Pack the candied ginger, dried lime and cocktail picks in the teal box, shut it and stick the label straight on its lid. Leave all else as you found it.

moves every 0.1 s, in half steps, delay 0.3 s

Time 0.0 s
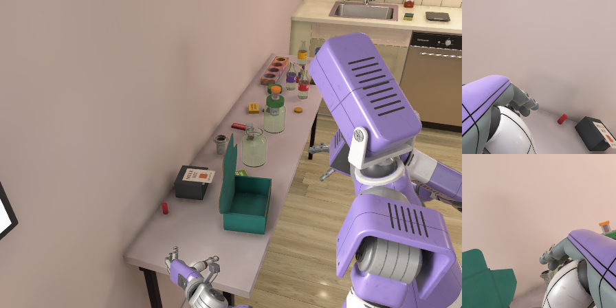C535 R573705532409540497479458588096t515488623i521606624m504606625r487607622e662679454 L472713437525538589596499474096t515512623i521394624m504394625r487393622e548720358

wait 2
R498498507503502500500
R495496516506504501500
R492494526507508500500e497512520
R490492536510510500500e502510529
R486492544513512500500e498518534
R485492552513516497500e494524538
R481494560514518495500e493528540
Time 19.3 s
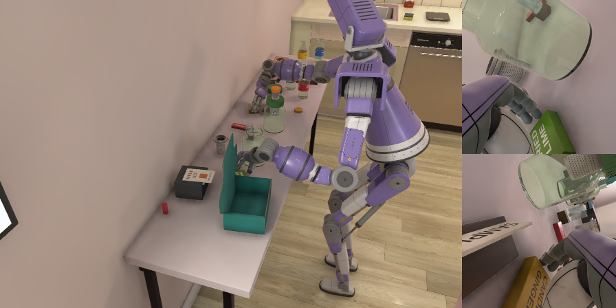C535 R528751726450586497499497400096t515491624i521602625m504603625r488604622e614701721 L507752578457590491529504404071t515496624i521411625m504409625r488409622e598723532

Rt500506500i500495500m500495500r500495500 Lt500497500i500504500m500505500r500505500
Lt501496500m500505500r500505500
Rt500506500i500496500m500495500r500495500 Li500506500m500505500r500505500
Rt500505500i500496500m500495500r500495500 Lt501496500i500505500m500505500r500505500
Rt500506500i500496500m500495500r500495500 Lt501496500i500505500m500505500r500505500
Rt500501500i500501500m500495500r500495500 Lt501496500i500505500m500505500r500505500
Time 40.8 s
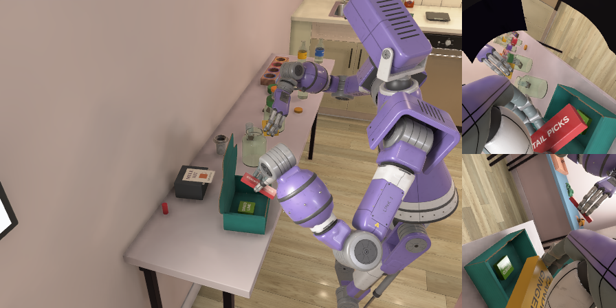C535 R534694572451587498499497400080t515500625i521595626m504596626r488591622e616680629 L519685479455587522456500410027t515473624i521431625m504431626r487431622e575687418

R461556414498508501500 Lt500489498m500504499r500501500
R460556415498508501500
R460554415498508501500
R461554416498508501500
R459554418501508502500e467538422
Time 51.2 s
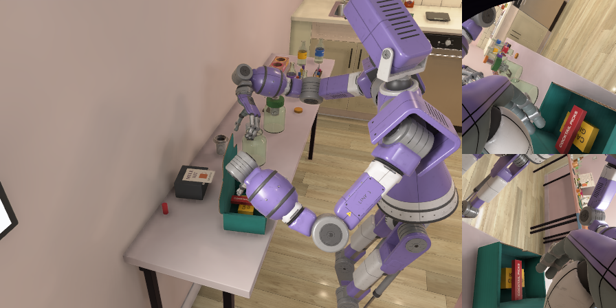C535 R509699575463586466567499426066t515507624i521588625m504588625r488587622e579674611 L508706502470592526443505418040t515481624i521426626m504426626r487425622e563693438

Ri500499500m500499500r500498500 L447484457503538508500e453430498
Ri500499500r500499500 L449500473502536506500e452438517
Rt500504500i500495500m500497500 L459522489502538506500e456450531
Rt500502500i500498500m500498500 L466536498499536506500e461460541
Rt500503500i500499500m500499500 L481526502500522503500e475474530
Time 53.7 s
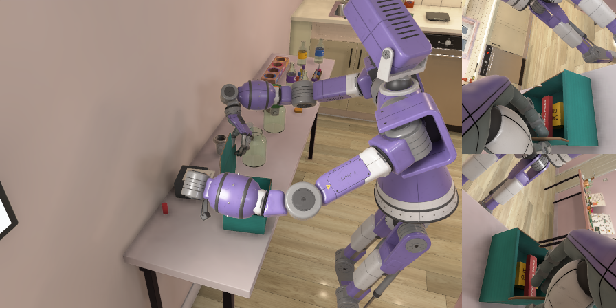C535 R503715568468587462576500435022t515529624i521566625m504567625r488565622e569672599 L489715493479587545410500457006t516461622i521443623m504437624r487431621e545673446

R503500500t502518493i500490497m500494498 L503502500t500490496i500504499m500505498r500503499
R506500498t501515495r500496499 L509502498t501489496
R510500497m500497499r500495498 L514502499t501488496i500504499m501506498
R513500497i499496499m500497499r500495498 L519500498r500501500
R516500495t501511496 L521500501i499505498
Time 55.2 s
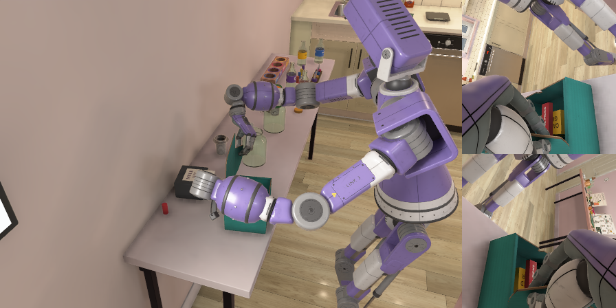C535 R507715567467587463575500434000t517542622i521555623m504559624r488562622e573676603 L495715492478587544411500455001t517459622i521446624m504441624r488436621e549677440

R515500483499540498500 L518500514503460500500t500486494i499508497m500505498r500502499
R514500482499538498500r500498499 L517500515502460499500
R512500483498538501500e543516523 L515500516500460500500e537512466
R511502481498538501500 L515502516500460500500
R511502481500540500500 L516502518501460502500
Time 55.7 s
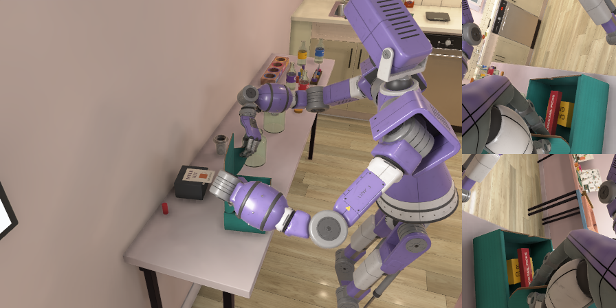C535 R511715564457587476549500413000t517542622i521555623m504558624r488561622e585683610 L499715495464587535430500429000t517459622i520446624m504442625r488438621e559683431

R510500480500540500500 L513502517501460502500
R509500478500540500500 L512500519500460500500
R507500480500538500500 L512500519502462499500
R504500479500538500500 L510502520503462500500
R503500478500540500500 L510502520501460502500
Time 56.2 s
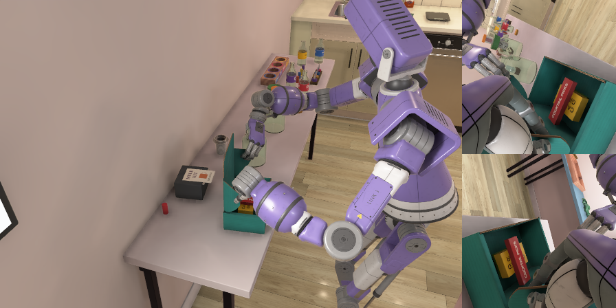C535 R513715559451587492516500401000t517542622i521555623m504558624r488560621e595687614 L503715498454587520460500409000t517459622i520446624m504442625r488438621e567687424

R503502478500538503500 L512506519502462506500
R503502478499538506500 L515508519503462510500
R506504478499538508500 L516512518504462515500
R507506477500538510500 L518514517505464516500
R510510477499536516500 L521518514509470521500
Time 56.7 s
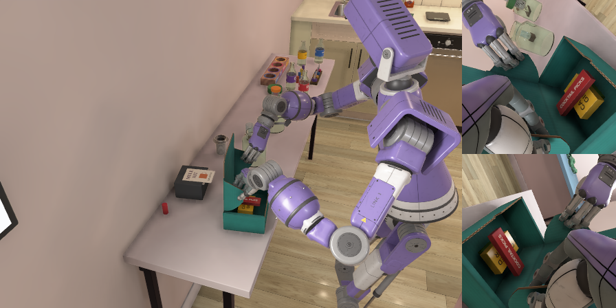C535 R514716555450586509483500402000t517542622i521555623m504558624r488560621e599691613 L505716502448585505492501400000t516459622i520446624m504442625r488438621e572690423

R511512479500534520500 L521524511511474527500
R514516482501530524500t500514494i499492497m500497499r500500501 L525530506509480531500
R515518483502524529500 L525534503508484534500
R517522487501518534500 L524538499505492536500
R520526490504514538500i500491497r500498500 L523542497504498538500
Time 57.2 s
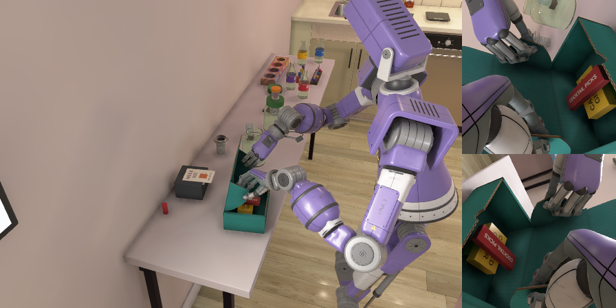C535 R516718550445580525453496412000t517542622i521555623m504558624r488560621e605700606 L510719506433574495519510402000t516458622i520446624m504442625r488438621e585701426

R521528494506508538500 L520542493501506537500
R520532497509500538500 L518544491497512535500
R520534500512492536500 L514542489490518533500
R517532502516486533500 L509538488486522531500
R514528505519482528500t499515494i499490496m500497499r500498499 L505532486482526526500t501487495i500509496m501505498
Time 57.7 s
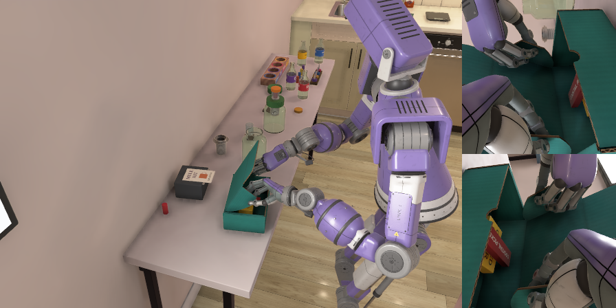C535 R520724547428560535446482418000t517542622i521555624m504558624r488560622e623711596 L514725505413549497516521404000t515458622i520446624m504442625r488438621e608708429

R512528506521478524500r500497499 L503530485479526521500
R510524507523474517500 L502530486477524523500
R509522511525474513500 L501530489481520525500
R506520511527476515500 L500520493488514517500
R505522509525480516500i499488495r500499500 L498512494t500486495i500511496
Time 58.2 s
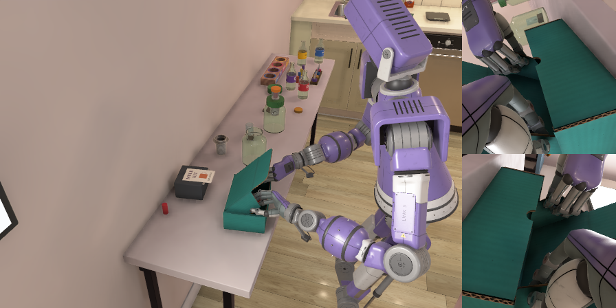C535 R524730548411533530463484408000t517543622i522556624m504557624r488557621e638712595 L516731503404527511491510401000t516458622i520446624m504443625r488439620e611705423

R502514503516486511500
hold
hold
hold
hold
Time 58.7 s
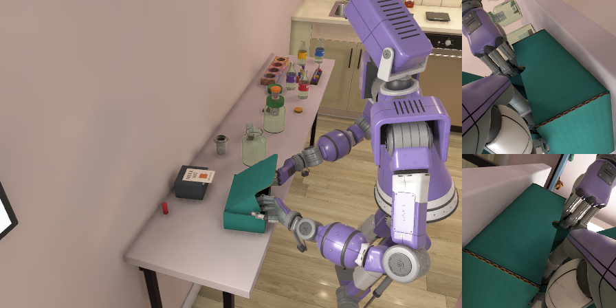C535 R525734550404519519480498402000t517543622i521556624m504556624r488556621e638709600 L517734502403518518482502402000t516458622i520445625m505443624r488439620e610703421

Re496498505
Re491496512
Rt500516493m500500501r500499500e488492517
Re485490519
R500504500500502500500t500515494i499489496m500497499e481488522
Re475484527
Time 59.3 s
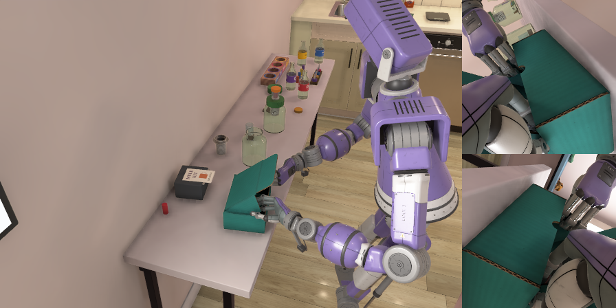C535 R525734550403518518481499402000t517543622i521556624m504556624r488556621e638708602 L517734502403518518482502402000t516457622i520445625m505443625r488439620e609703421

Re469478532
Re463474534 Lt501487495i500513495
Re457472536
Rt500515493i499488495m500499499r500499500e452468537
Rt500510496i499492497e456470531
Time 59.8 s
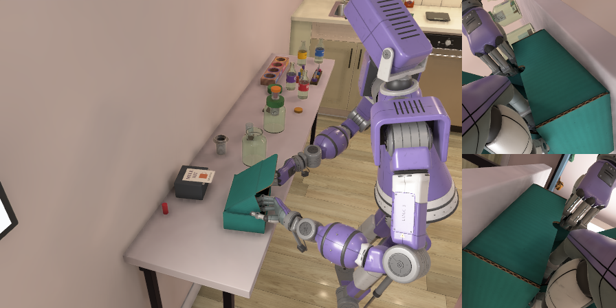C535 R525734549403518519481499402000t517543623i521556625m504555624r488555621e632704608 L516734502403518518483502402000t516457622i520445625m505443625r488439620e609703421

R500500500t500502499i500498499m500499500r500500499 L497506500
Rt500499500i500501500m500501500r500501500 L499508498
R500498500t500499500i501501500r500502500 L499510498
R506492498t500498500i500502500m500502500r500503500 Lt502487494m500502499
R528482491t500497500i500503500m500503500r500504500 L499512498
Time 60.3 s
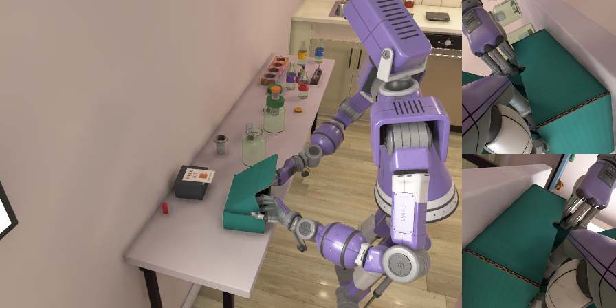C535 R525734549404518519481499402000t516542623i521557625m504556624r488555621e623698616 L516734502403518518482502402000t516458623i522446625m505444624r488439620e609703421

R548474483497502500500t499493500i500505500m500505500r500506500
R556470477487504500500t498492501m500505501r500506501e528496506
R549470475477508500500t498493501e530504497 L498510497
R537474476467512500500t498495501e530514487
R523478480464514500500t500499500
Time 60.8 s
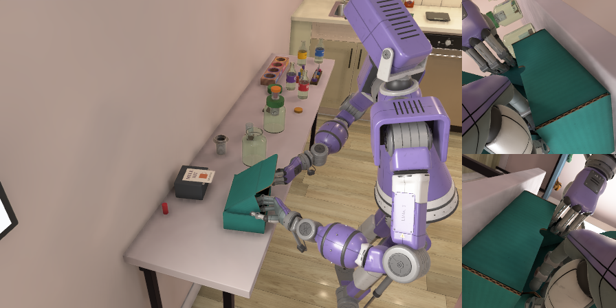C535 R531730547404519519480498402012t516534623i521561625m504560624r488561621e625696617 L516734502403518518482502402000t516458622i521446625m505444624r488439620e610703421

R514482482463514501500
R512482483463514501500
R514484482463514498500t500501500
R512482483463514498500
R512482483463514501500
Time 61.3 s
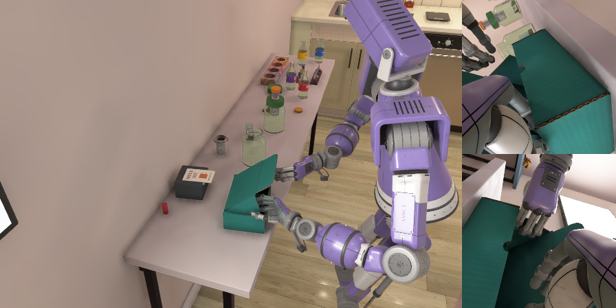C535 R539725542406525523471473408018t515529624i521563625m504563625r488563621e632700614 L516734502403518518482502402000t516458622i521446625m505444624r488439620e609703421

R511482484463514501500
R509482483464514500500 Lt503486495i499512494m500502500
R508480481463516498500
R507480482464514500500e509520465
R505478484464514500500e507518467
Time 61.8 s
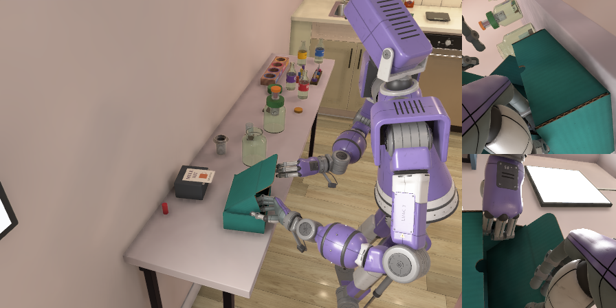C535 R542721538409533525460445426017t515530624i521563625m504563625r488563622e637705607 L516734502403518518482502402000t516458622i521446625m505444624r488439620e609703421

R502476486464514500500e508518464
R501474484462514499500e504518462
R501476484462514499500e487516470
R499474483463514498500e467514477
R498474484464514500500e459512479 Lt504486494i498513494m500502499
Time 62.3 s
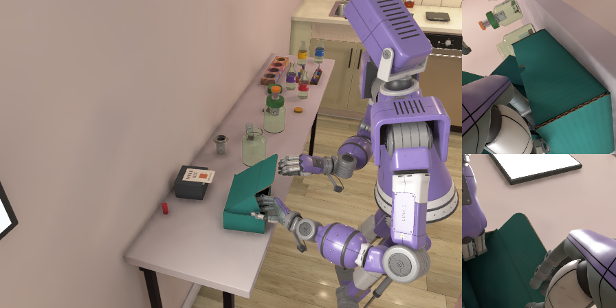C535 R544715534412541524452425453017t515530624i521563625m504563625r488563622e640710597 L516734502403518518482502402000t516458623i522446624m504444625r488439620e609703421

R495472484464514500500e455510477
R496472485464514500500e455510474
R497466482466514498500e461510469
R497456482472512499500e468512462
R495452484480508500500e479510463
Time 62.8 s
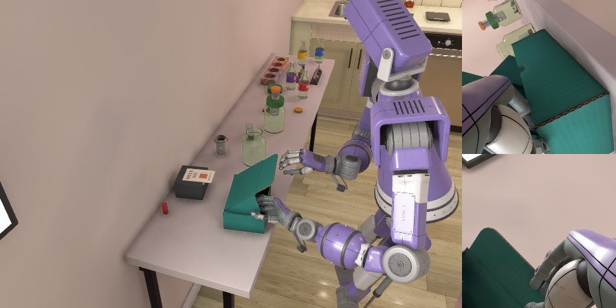C535 R544709529415549520448415487017t515530624i521563625m504563625r488563622e633714591 L516734502403518518482502402000t515458622i520445624m504443625r488439620e609703421

R495470491
hold
hold
hold
R481514505499500496500
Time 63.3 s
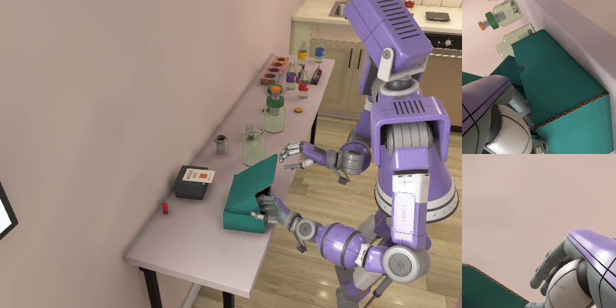C535 R544699525417553516448415510017t515530624i521563625m504563625r488563622e626716583 L516734502403518518482502402000t515458622i519445624m504443625r488439620e610703421

R464526512498500491500
R460534513497502490500
R469534512497502487500
R488528504498500484500
R506522501497500480500
R514522499495500474500e505504491
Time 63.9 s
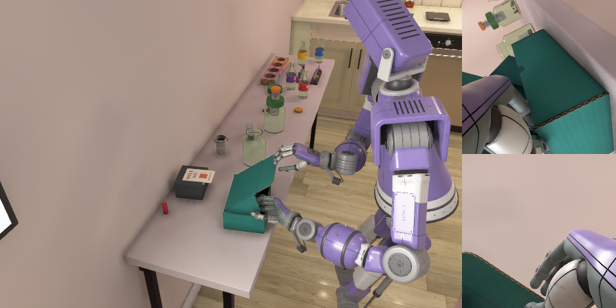C535 R539702527419556515445417510017t515530624i521563625m504563625r488563622e624716584 L516734502403518518482502402000t515458622i519445624m504443625r488439620e610703421

R512524499494500469500i500500501e500504487 Lt506487494
R509524498494500466500e498504484
R506526498493500465500
R502528499494500466500m501498500
R498526501494500466500i499498499m501497499
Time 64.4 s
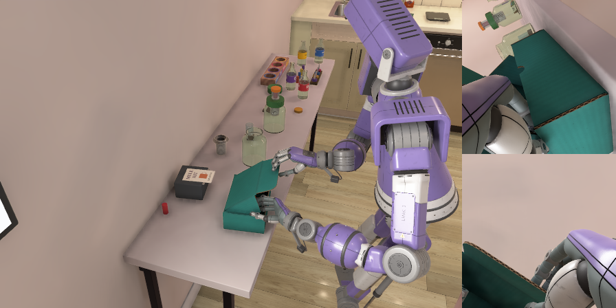C535 R539710527431571513430430514019t515530624i521564625m504564625r488564622e624716582 L516735502403518518482502402000t515458622i519445624m504443625r488439620e609703421

R494506502494500466500m501496499
R493484500494500466500m500495499
R493478500495500471500i501500500m500495499
R493482500495500474500i501501500
R493488500497500477500e462494474
